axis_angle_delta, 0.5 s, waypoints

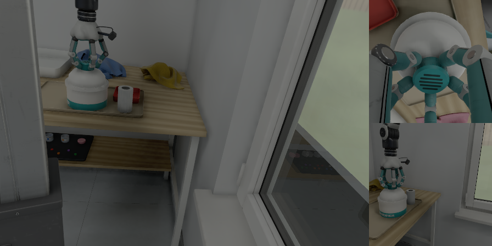R 496 -274 161, 0 1 -100, 11 99 1, 49, tips 0 -33 146, 31 -10 145, 19 26 145, -19 26 145, -31 -10 146. Base. Camera -506 -140 454, 78 -44 -44, -43 -89 15

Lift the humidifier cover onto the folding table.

position: 0.0 0.0 0.0; rotation: 0.00 0.00 -1.00 59.4; gripper: 5.5; thumb: 0.0 -0.3 0.1; index: 0.3 -0.1 0.1; middle: 0.1 0.2 0.1; ring: -0.1 0.2 0.1; little: -0.3 -0.1 0.2
base: 0.0 0.0 0.0
